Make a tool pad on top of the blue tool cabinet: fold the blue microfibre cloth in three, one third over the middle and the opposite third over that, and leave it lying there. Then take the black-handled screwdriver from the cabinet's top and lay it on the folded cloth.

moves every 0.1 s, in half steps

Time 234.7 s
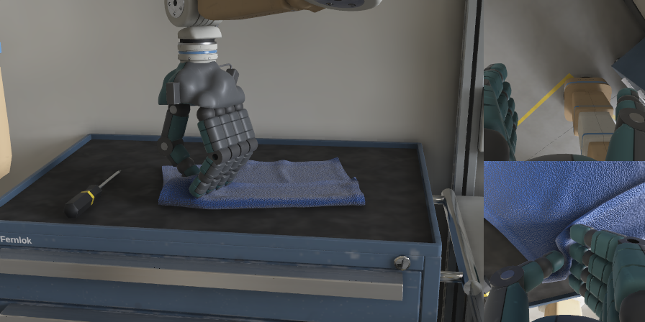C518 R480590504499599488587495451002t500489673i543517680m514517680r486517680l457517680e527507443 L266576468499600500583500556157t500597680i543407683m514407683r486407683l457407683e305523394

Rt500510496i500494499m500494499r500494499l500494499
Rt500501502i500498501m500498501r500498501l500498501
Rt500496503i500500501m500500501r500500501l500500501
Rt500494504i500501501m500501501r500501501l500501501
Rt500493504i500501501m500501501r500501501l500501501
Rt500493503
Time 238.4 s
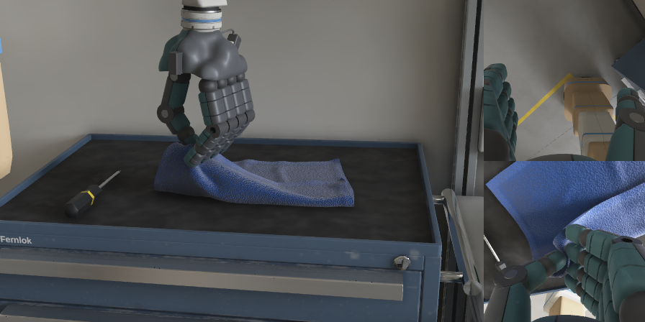C518 R480578505493600501588506452000t500489676i543512681m514512681r486512681l457512681e533478446 L266576468500600500583500556157t500597680i543407683m514407683r486407683l457407683e305523394

R503496491516500508500
R502498488516500503500
R501500484515498499500
R503504480513498500500
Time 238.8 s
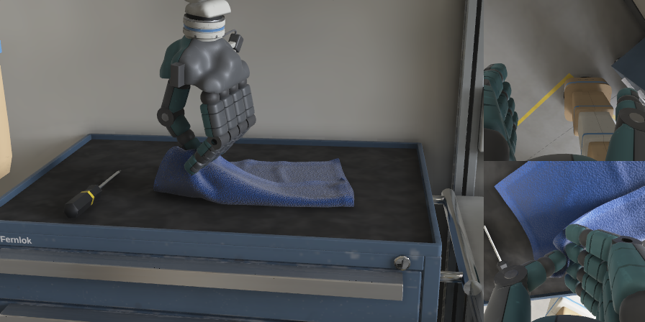C518 R480580503492599512588513454000t500489676i543512681m514512681r486512681l457512681e531464447 L266576468500600500583500556157t500597680i543407683m514407683r486407683l457407683e305523395

R503504478508498503500m500492497
R503498484
R503494492
R502492494
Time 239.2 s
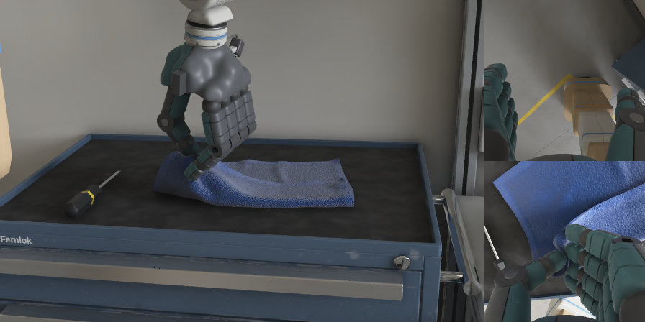C518 R480581502490599514588515454000t500489676i543512681m514512681r486512681l457512681e531460448 L266576468499600500583500556157t500597680i543407683m514407683r486407683l457407683e305523395

hold
hold
hold
hold
R501492509
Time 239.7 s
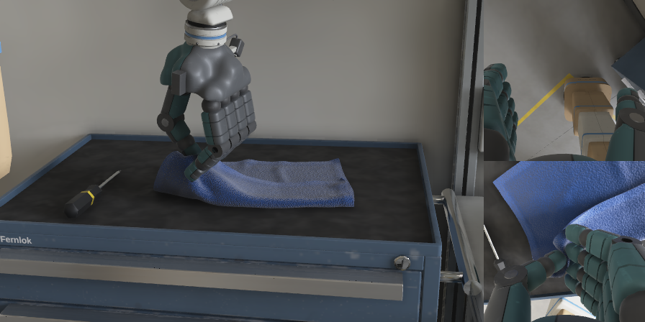C518 R480581502491599514588515454000t500489676i543512681m514512681r486512681l457512681e531460448 L266576468500600500583500556157t500597680i543407683m514407683r486407683l457407683e305523395

R499494521
R498500523500502500500
R498506518498502499500
R500514506
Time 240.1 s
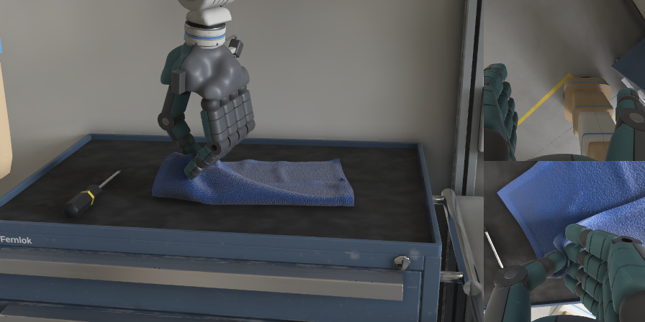C518 R480582508491599512587514454000t500489676i543512681m514512681r486512681l457512681e534476443 L266576468499600500583500556157t500597680i543407683m514407683r486407683l457407683e305523395

R502518494
R503514484501500498500
R504506476499500497500
R505502472
